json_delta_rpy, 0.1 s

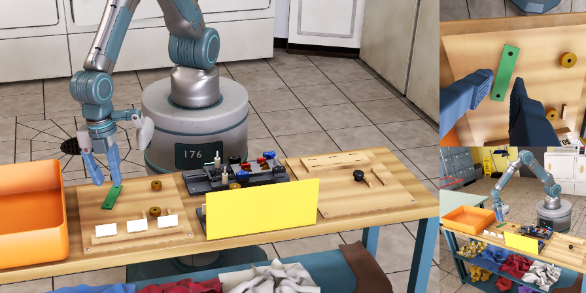R 514 -233 859, 3 13 -99, 23 96 14, 29. Base. Camera 1927 -116 1725, -87 9 -48, 10 99 0

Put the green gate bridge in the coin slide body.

{"arm": {"position": {"x": 0.4, "y": 1.0, "z": -9.3}}}
